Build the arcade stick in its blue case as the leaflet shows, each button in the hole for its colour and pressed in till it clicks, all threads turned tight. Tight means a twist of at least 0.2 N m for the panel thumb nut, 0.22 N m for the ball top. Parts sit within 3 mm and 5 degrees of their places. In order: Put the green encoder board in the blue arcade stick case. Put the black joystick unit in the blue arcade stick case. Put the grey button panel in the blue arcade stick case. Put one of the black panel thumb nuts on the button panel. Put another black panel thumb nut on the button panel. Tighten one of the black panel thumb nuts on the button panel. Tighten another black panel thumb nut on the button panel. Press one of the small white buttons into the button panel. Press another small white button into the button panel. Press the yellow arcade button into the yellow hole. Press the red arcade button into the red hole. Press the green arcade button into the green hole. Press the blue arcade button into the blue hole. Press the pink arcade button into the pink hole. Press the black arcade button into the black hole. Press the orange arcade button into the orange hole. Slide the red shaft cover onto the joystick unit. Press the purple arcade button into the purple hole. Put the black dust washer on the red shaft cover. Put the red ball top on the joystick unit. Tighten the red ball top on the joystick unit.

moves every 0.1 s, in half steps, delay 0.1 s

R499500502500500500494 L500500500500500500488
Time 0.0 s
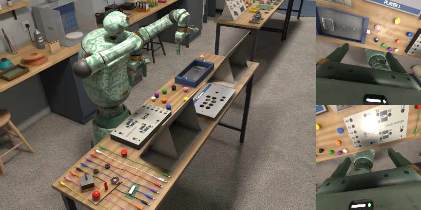C534 R465691598500600500445500416110e405651562 L533688687501600500445500416110e524654756

R507510509500504500500 L501512487500510500500
R520528521500512500485 L501530464500528500470
R536550534500522500500 L506550442500546500500
R546568542501528498489 L509566428500558500482
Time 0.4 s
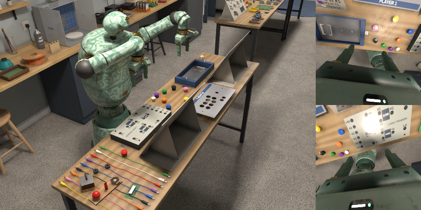C534 R468695601499600500440499420094e408652562 L534692682501600500434501425080e526656753

R550576548501530498500 L510576422498564499500
R551578550501530498494 L509578419498564499483
R546570546503528499500 L507578419498566499500
R538558539501524498500 L509576419498566499487
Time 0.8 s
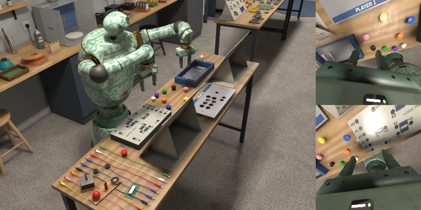C534 R479711611500600500424499435077e423660564 L536709665500600500407500462045e532667737

R525538525501516498500 L506570425498560499500e504576424
R508516512 L506560438498552499500
R501502503 L502542458498536499500
L501518481
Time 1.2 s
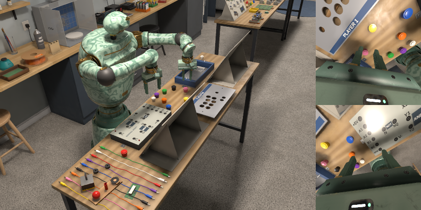C534 R484718615500600500418500443077e430665567 L537723650499600501400499503032e533682722

hold
hold
hold
hold
hold
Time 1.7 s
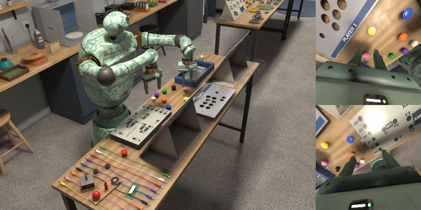C534 R484718615500600500418500442077e430665567 L538724649500600500400500506032e533685719

L497496501
hold
hold
hold
B501496499
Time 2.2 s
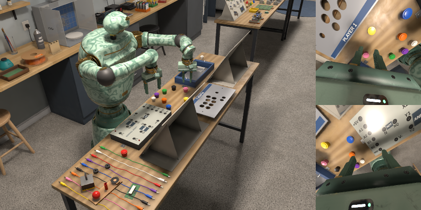C534 R484718615500600500418500442077e430665567 L537724649500600500400500506032e533684719

B502485495
B504471490
B506458486
B507449483
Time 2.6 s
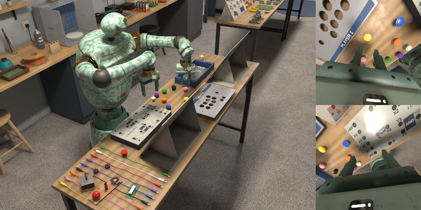C534 R478717606500600500417500444077e426665561 L533724638500600500400500508032e531685712

B508443482
B508441481
B508444481
B507450483
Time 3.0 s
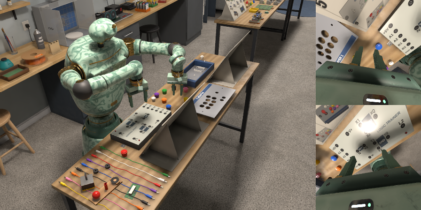C534 R462718579500600500414500449077e408665538 L518724609500600500401500514032e521684683

B505460487
B504473491
B502486496
B502490497
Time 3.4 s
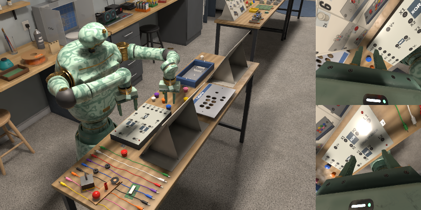C534 R451718563501600501412501452077e394665522 L509723591500600500402500517032e513684663

B505482494
B508469490
B511456486
B513448483
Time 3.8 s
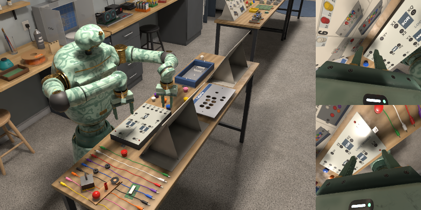C534 R445718552500600500411500454077e388665514 L503724579500600500402500520032e509685652

B514444481
B514444481
B513447483
B511454485
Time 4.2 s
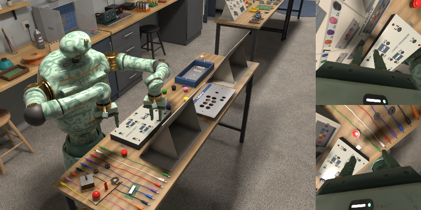C534 R429718526500600500409500459077e369665492 L488724550500600500403500525032e498684624

B509465488
L502498505 B506478493
B503490497
B503491497
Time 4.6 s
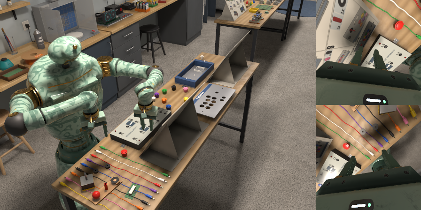C534 R419718513501600501408501461077e357665478 L479724534500600500404500528032e490684605

B506483494
B510473491
B514464488
B516457486
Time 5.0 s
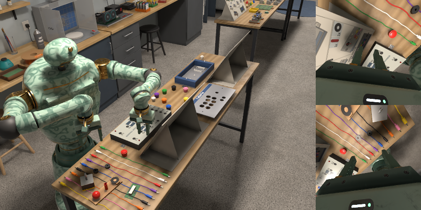C534 R413718503500600500407500463077e351665471 L473724523500600500405500530032e486684596

B517453485
B518451484
B518452484
B516456485
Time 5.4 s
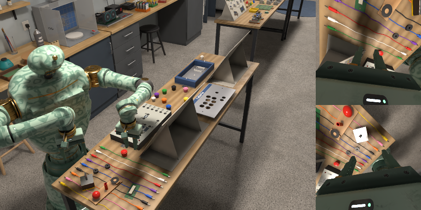C534 R398718481500600500405500468077e335665453 L459724499500600500406500534032e476684571

B514462487
B511470490
B508480493
B504491497
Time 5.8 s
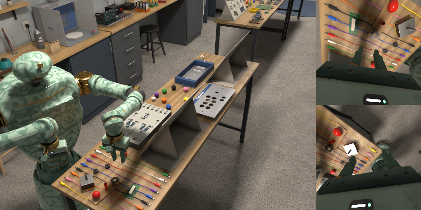C534 R386718465501600500404501471077e322665438 L448724480500600500407500537032e467684550

hold
hold
hold
hold
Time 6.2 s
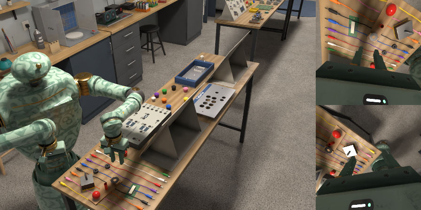C534 R386717464500600500404500471077e320665436 L448724479500600500407500538032e466684548

hold
hold
R517504511 L511512489
R538510519 L523526475500502500500
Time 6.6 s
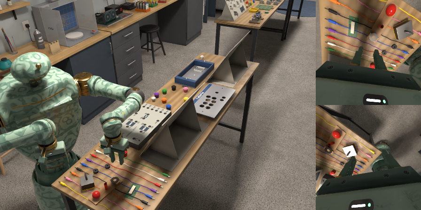C534 R386718464500600500404500471077e320665436 L448724479500600500407500538032e466684548

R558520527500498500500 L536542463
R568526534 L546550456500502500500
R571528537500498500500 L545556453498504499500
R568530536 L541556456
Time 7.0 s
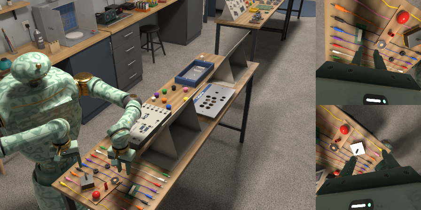C534 R399722470500600500405500470077e332667439 L456733470499600501408499539032e462690542

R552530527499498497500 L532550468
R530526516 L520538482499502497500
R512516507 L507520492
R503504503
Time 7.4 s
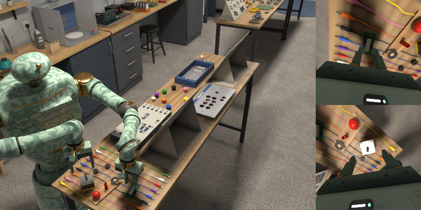C534 R409728475500600500405500469077e343670445 L462743464500600501409500541032e457696536

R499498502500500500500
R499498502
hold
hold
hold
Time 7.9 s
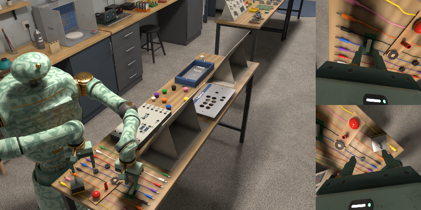C534 R409729475500600500405500469077e344671445 L462743464500600500409500541032e457697536

hold
R497498501
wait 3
R478490491500498500500 L500514500500498500500
R456482480 L499530502
R449492477500498500500 L499536502499498502500
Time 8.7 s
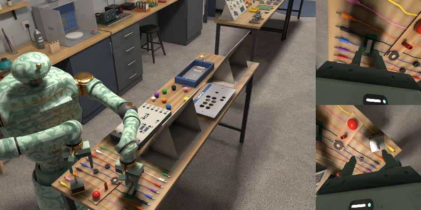C534 R406727474500600500405500469077e342670444 L462745464500600500408500540032e457697536

R456506480500498500500 L499532502
R474510490 L499528502500498500500
L500522500
L500512500
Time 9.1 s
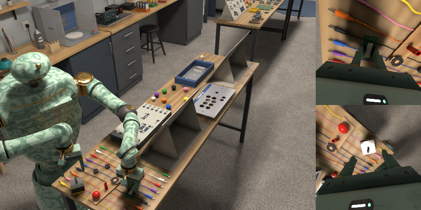C534 R398728470500600500405500468077e334670439 L462752464500600500408500539032e456701536

hold
L499498502
L499498502500500500468
hold
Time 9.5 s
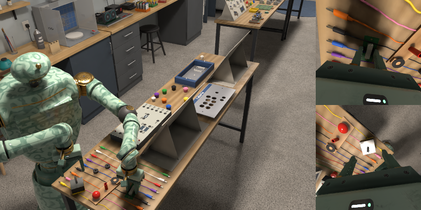C534 R398728470500600500405500468077e334670439 L462753464500600500408500539027e456702536

hold
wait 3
R499518502500498500500 L499478513498504499500
R499538502 L499458530498512499500
R499548502 L497448555500528500500
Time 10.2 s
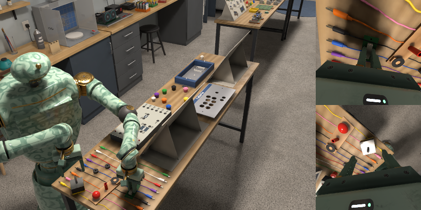C534 R398730470500600500406500467077e334671439 L462752465500600500408500540013e457702538

R499548502e503536497 L496446574502542501500
R499546502 L496446585502546501500
R499544502 L497446589504546501500
R499538502 L496446591504548501500
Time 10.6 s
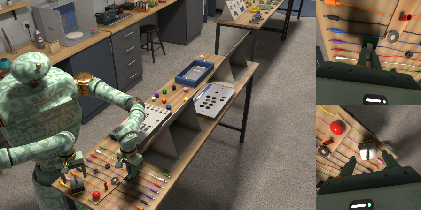C534 R399740471500600500406500467077e335678439 L462741479501600499422501562013e466699551

R499532502 L497448589501548503500
R499528502 L497448589501546503500
R500526500 L497448587504546501500
R498516499 L495454578504540501500
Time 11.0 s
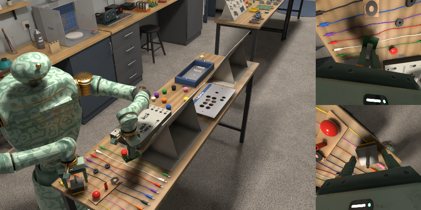C534 R399748471500600500406500467077e335682439 L461730498500600499447501585013e473693568

R497504501500500500460 L496464563502532501500
R499500502500498500460 L499480536502520501500
R500498500500498500460 L499492513
R500500500500500500490
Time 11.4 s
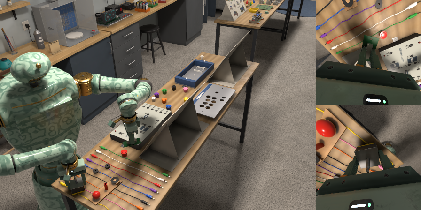C534 R399750471500600500406500466056e335684439 L461722511500600500469500595013e474689579

R500500500500502500490
R499500502500500500490
hold
hold
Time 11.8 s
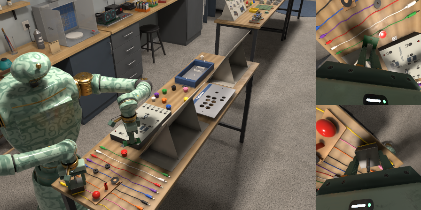C534 R399750471500600500406500466056e335684439 L461722511500600500469499595013e475689579

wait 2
R513478499
R531458497
R559446498498502499500
R580444500498504499500
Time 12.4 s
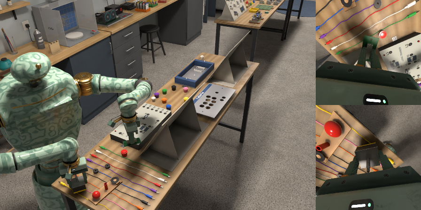C534 R402746470500600500406500466056e338681440 L461722511500600501469499595013e475689579

R589442499
R590446497499502497500
R577456496499502497500
R559464498
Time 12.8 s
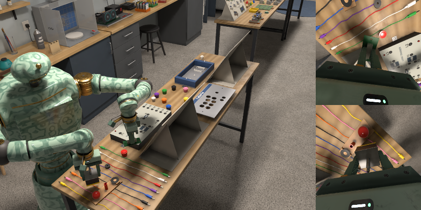C534 R420734470499600500405499468056e351674450 L461722511500600501469499595013e475689579

R533480498
R511492500
hold
hold
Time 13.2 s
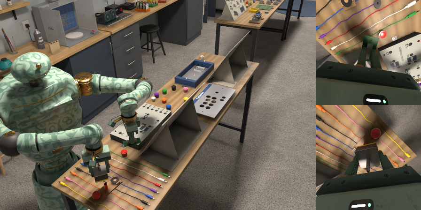C534 R428730469500600500405500469056e358672456 L461722511500600500469499595013e475689579

hold
B499504502
B496512506
B492521511
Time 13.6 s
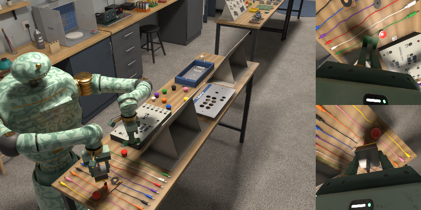C534 R429730470500600500405500469056e358672457 L461722511500600501469499595013e475689579

B489529516
R500496504 B487535519
B486541522
B484544523
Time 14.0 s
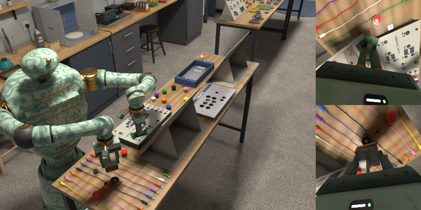C534 R439730485500600500407500464056e370672468 L470722528500600501465499594013e481689596

B483546524
B483546525
B484544524
B486540521
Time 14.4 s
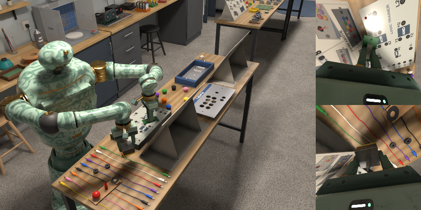C534 R456730511500600500409500458056e387672489 L483722556500600500458500591013e489689625

B488534518
B490527514
B493519510
B497510505
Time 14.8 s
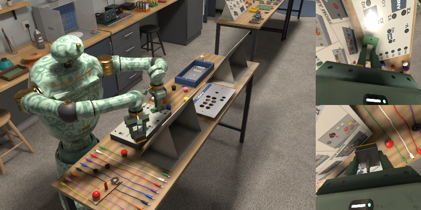C534 R467730531500600500412500453056e400672506 L492722578499600500453500588013e494689647

B499506503
B498510505
B497518509
B496528514
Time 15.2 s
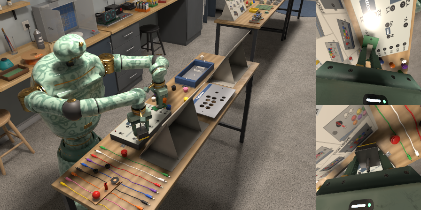C534 R470730536500600500412500452056e403672510 L494722583500600501452499588013e495689653

B494537518
B493543520
B492547523
B492549524
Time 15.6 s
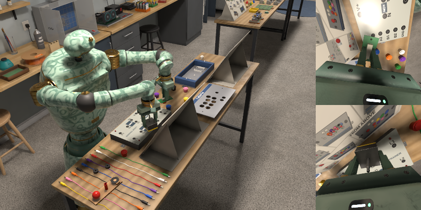C534 R482730555500600500415500447056e417672526 L504722604500600501448499585013e501689673

B492549524
B492548523
B492545522
B493539519
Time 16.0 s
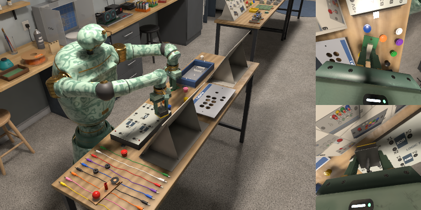C534 R497730583500600500419500441056e434672549 L516722632499600500442499581013e508689701

B495532515
B497523511
B498513507
B499507503
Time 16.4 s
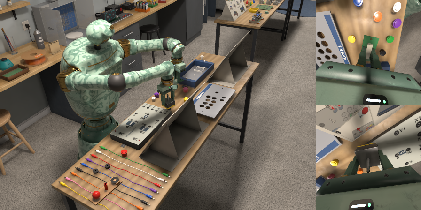C534 R506730602500600499422500438056e444672564 L522722652499600500438500578013e511689720

B500510504
B500519509
B500530515
B501540520
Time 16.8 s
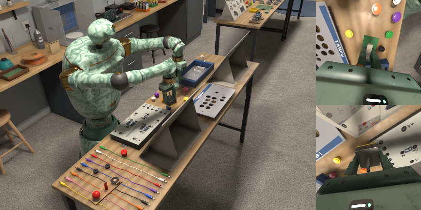C534 R509730608500600500423500436056e448672570 L524722658500600501437499577013e512689727

B501547523
B500552525
B500554526
B500553525
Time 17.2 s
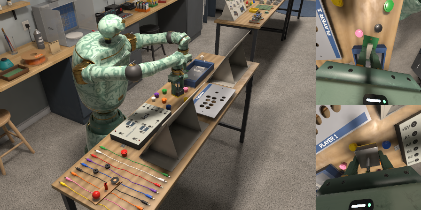C534 R523730634500600500427500431056e464672591 L534722685499600500431499573013e518689752

B500550524
B500546522
B500539519
B501529514
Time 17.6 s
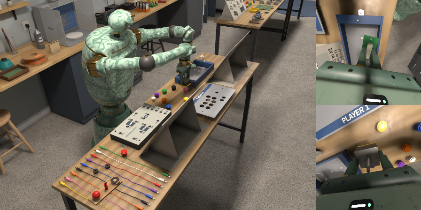C534 R535730663500600500433500426056e480672616 L543722715499600500426499568013e522689781

B501517508
B500508504
B501510505
B504521510
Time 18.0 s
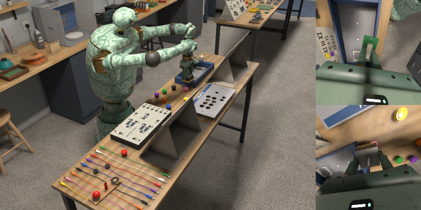C534 R540730674500600500435500424056e486672626 L546722727499600500424499566013e523689792

B507534516
B509544521
B510552525
B510557528
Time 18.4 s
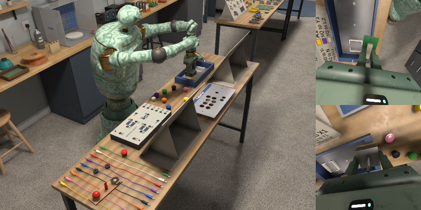C534 R548730692500600500438500421056e497672642 L552722745499600500422499562013e526689809

B510558528
B510556527
B509551524
B508542520
